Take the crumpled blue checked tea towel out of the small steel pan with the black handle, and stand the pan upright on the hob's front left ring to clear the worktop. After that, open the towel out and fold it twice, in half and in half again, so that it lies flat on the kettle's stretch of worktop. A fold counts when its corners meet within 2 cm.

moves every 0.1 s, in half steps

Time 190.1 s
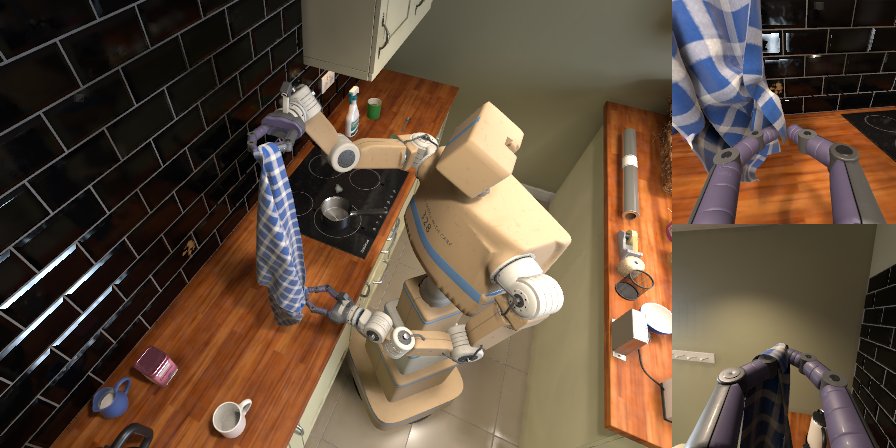C550 R470611384472483406404500528000t500496645i500507648e511671458 L488753388415510551551500586004t500511646i500489647e603759352

L502496500i500505500
Lt500495500i500505500
Lt500495500i500506500
Lt500494499i500507499
Lt500493497i500510496
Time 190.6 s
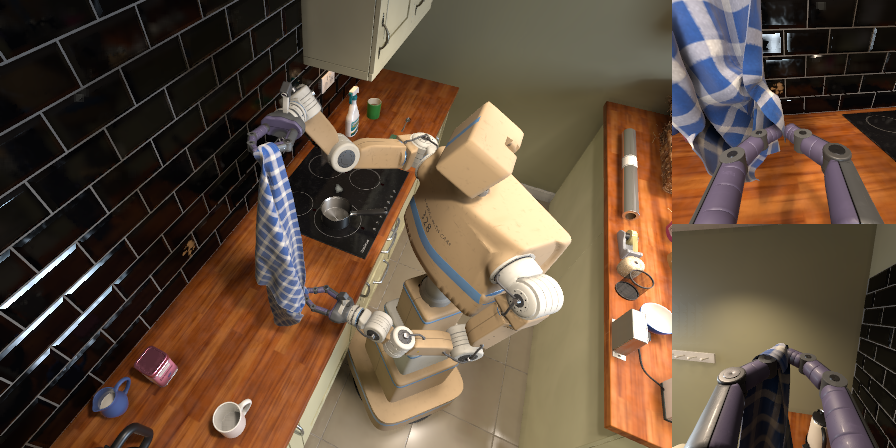C550 R470611384472483406404500528000t500496645i500507648e511671458 L488753388414510550551500586000t500508648i500492649e603759352

Lt500483491i500525487
Lt500474484i500536476
Lt500471482i500540472
hold
Lt500475484i500537474
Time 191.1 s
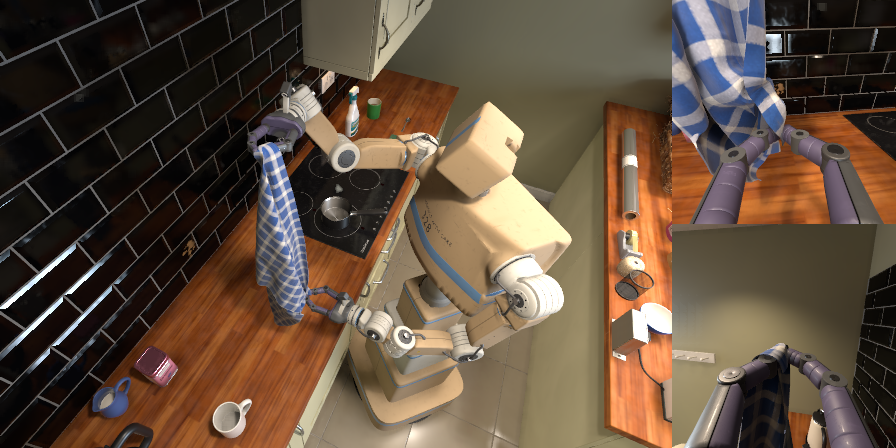C550 R470611384472483405404500528000t500496645i500507648e511671458 L488753388414510550551500586000t500503645i500494647e603759352

Lt500476485
hold
hold
hold
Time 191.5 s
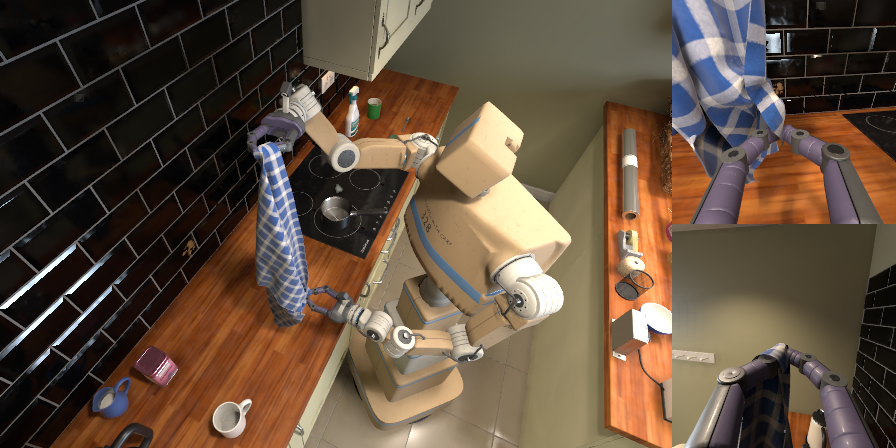C550 R470611384472483406404500528000t500496645i500507648e511671458 L488753388414510550551500586000t500504645i500493647e603759352

hold
hold
hold
hold
